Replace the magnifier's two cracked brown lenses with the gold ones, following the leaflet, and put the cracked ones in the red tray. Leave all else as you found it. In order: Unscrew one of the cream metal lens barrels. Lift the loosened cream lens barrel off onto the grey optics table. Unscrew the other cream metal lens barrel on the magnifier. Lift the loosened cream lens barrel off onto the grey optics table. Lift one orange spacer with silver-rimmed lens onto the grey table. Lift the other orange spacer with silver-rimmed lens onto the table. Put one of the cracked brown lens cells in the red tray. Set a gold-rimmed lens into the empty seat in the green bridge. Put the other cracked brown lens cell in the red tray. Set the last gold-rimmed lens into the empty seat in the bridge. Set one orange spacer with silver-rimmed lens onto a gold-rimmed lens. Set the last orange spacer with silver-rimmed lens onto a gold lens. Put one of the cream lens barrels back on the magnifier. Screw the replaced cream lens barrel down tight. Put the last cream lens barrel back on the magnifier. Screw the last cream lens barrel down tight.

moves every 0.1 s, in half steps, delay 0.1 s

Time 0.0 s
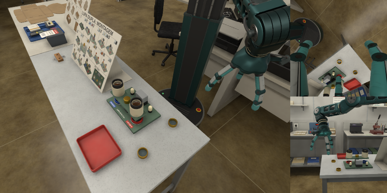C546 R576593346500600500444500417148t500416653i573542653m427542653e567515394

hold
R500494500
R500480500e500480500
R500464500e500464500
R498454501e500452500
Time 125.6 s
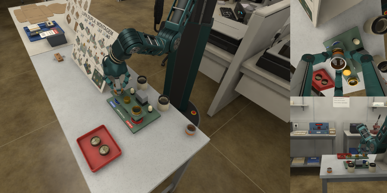C546 R472624378501600500595499469035t500473652i522512652m478513651e528589421

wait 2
Rt500504499i495497498m504497498
Rt500500499i499500500m501500500
Rt500499500i501500500m499500500
Rt500498500i501501500m499501500
Ri501501500m499501500
hold
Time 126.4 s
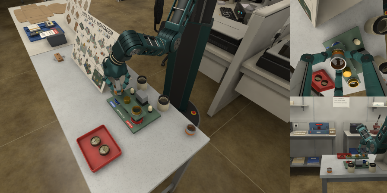C546 R472625378500600500595499469040t500470652i523514652m476514652e528589421

R500496500
R500486500i502501500m499501500
R500472500m498501500
R500458500i502501500
R500458500t500499500i502501500m498501500
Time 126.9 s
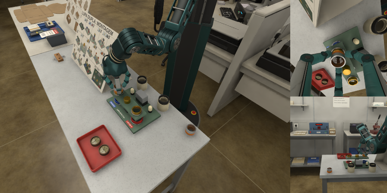C546 R472621378500600500595499469042t500470652i525514652m475514652e527588420

R500468500
R500482500
hold
hold
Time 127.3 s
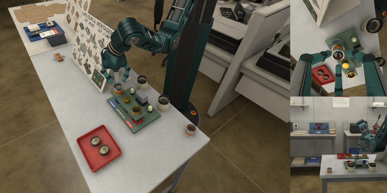C546 R472615378500600500595500469045t500469652i526515652m474515652e526587418

hold
R500496500
R500486500e502486499
R500470500e503468501
R500456500e502456499
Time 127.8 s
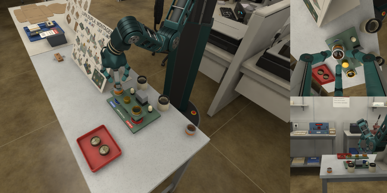C546 R472612378500600500595500469045t500469652i527515652m474515652e526584418

R503448501e499454498
R500446500e499456496
R500454500e499458498
R500458500e500460500
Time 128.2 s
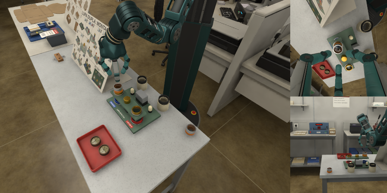C546 R472601378500600500595500469045t500469652i527515652m474515652e526574418

R500464500e503462501
R500462500e500460500
R500462500e503460501
R500470500e503462503
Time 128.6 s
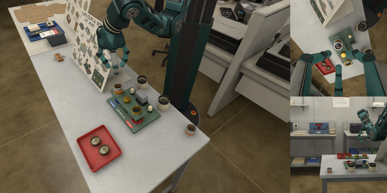C546 R472593378500600500595499469045t500469652i527515652m474515652e526565418

R500486500e504476505
hold
hold
hold
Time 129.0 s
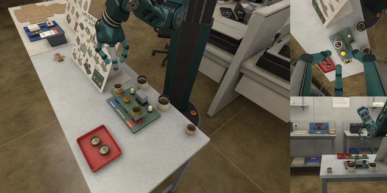C546 R472590378500600500595499469045t500469652i527515652m474515652e526562418

hold
R510502494500498500500t500497500i503501500m497502500
R524508489500496500500t500494500i505503500m495503500
R543518479501492502500
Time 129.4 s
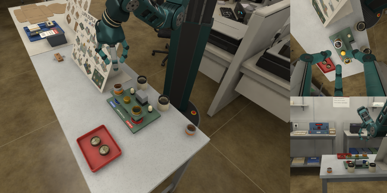C546 R474591377500600500596499471050t500466652i529517652m471517652e528563418

R560528468501488502500
R578534457500484500500
R586538451500482500500
R590540450500480500500
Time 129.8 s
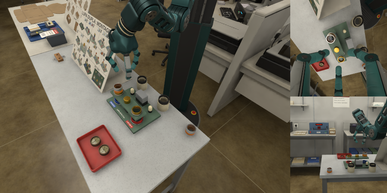C546 R488597370500600500598500480056t500463652i531518652m469518652e537566418

R591542452499480498500
R591540452499482498500
R590540450500482500500
R592542449500480500500
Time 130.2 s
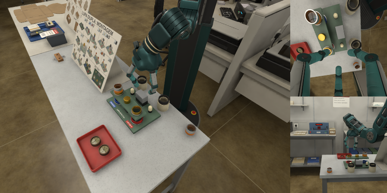C546 R507606359500600501600500494056t500463652i532518652m469518652e546567418

R592542449499480498500
R593540451499482498500
R590538450497482499500
R590540450497482499500
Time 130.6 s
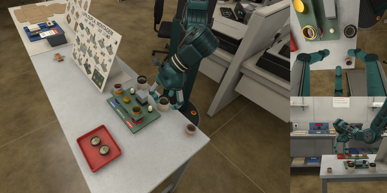C546 R528615348500600501600500509056t500463652i532518652m469518652e554566414

R589542453500482500500
R577548459500484500500
R558552467497488499500
R535546480497492499500
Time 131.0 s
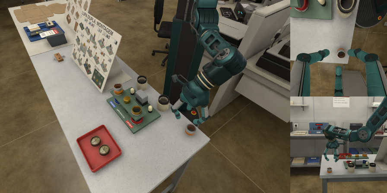C546 R545625339499600501598501521056t500463652i532518652m469518652e561562407

R516536492
R504522499
hold
R498502501
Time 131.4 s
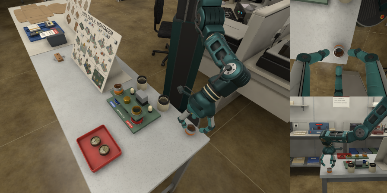C546 R549632337499600500597501523056t500463652i532518652m469518652e562561406

hold
hold
hold
R501510502
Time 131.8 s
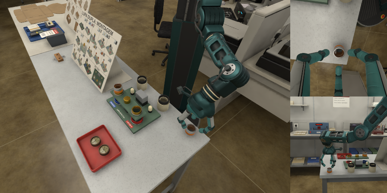C546 R549632337500600500597501523056t500463652i532518652m469518652e561561406

R499524503t500503499i495497499m504497499
R501542502t500501500i499499500m501499500
R501552502i498499500m501499500
R500544500t500504500i495497499m505497499
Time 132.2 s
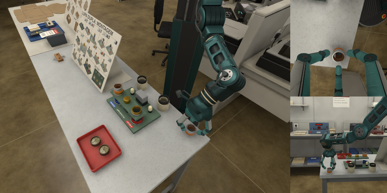C546 R549640337499600500597500523053t500464652i529517652m470517652e562559403

R500530500t500503501i497498501m503498501
Rt500503501
R500504500t500501500i499499500m501499500
R500500500t500506499i493496498m507496498
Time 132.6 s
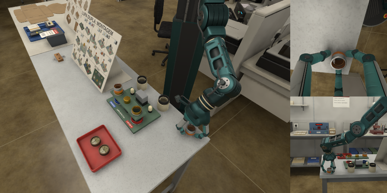C546 R549644337500600500597500523045t500468653i526515652m473515652e562557400

Rt500503500i497498500m502499500
Rt500504501i497498501m503498501
Rt500504500i502501501m502499501
Rt500501500i499500500m500500501
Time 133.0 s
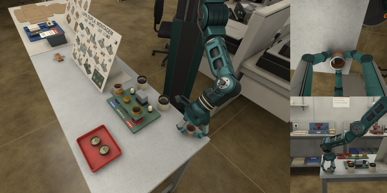C546 R549644337499600500597501523037t500473653i523513653m477513653e562557400

Rt500503498i495497498m504498498
Rt500506498i490494496m508495496
Rt500508497i488493495m511494495
Rm509495496
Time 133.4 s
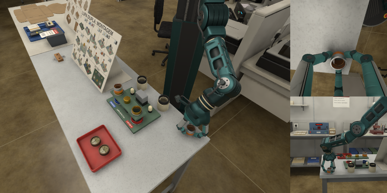C546 R549644337500600500597501523034t500474652i522513652m478513652e562557400

Rm509495496
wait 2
R500490500
R500476500
R496456501
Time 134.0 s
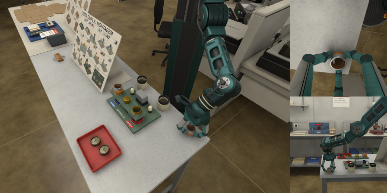C546 R549643337500600500597501523034t500474652i522512652m478513652e562558402

R489438504502502499500
R469426508502506499500
R447426512500512500500
R427438518500516500500
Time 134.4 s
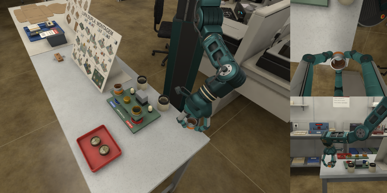C546 R544629338500600500598500520034t500474652i522512652m478513652e559563408

R414454521500520500500
R405472522502520499500
R402484523502522499500
R400488524501522502500
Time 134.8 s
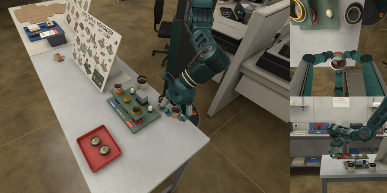C546 R525620343501600500600499506034t500474652i522512652m478513652e550563409

R400490524501522502500
R405492522501522502500
R412494521500520500500
R427494518500516500500
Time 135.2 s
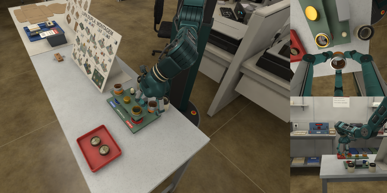C546 R504618348500600500599500489034t500474652i522512652m478513652e541561408

R446496515501512502500
R469496508
R484498504499504503500
hold
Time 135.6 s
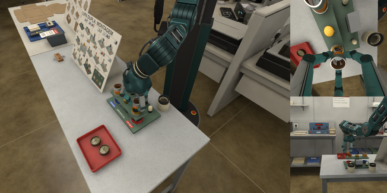C546 R494618350500600500598500482034t500474652i522512652m478513652e537559408

R498500501500500500500
Rm509496496
Rm509496496
Rm509496496
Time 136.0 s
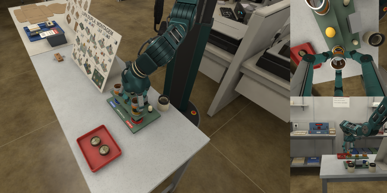C546 R493618350500600500598500481034t500474652i522512652m478513652e537559408

Rm509496496
Rm509496496
R502510499m509496497
R502520499m509496497
R500526500m509496497
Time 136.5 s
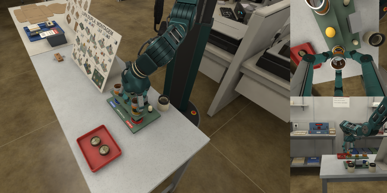C546 R493620350500600500598500481034t500474652i521512652m478513652e537559408

R499526498m510496496
R499522498m510496496
R500514500m510496496
R500508500m509497496
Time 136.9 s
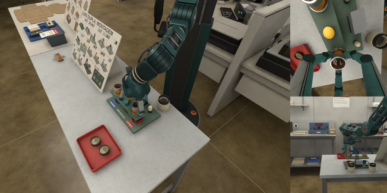C546 R493624350500600500598500481034t500474652i522512652m478512651e537559407

Rm509497497
R500500500m509497497
Rm510497497
Rt500505498i492496496m507497497
Rt500502499i497499499m503499499
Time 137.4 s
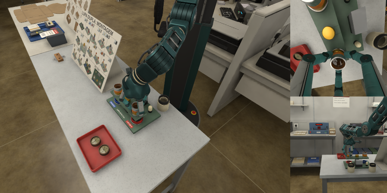C546 R493625350500600500598500481034t500474652i521512652m478513652e537559407

Rt500499500i501500500m499500500
Rt500499500i501501500m499501500
Rt500498500i502501500m498501500
Rt500498500m498501500
hold
Rt500499500i502501500
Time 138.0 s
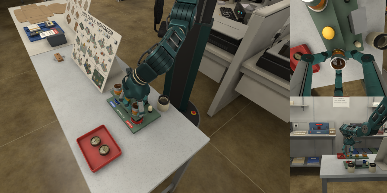C546 R493625350500600500598500481041t500471652i524514652m475514652e537559407

R500498500t500497500i504502500m497502500
R500488500t500491500i509505500m492504500
R500476500t500486500i512507500m488507500
R500454500i511506500m489506500
R503438501
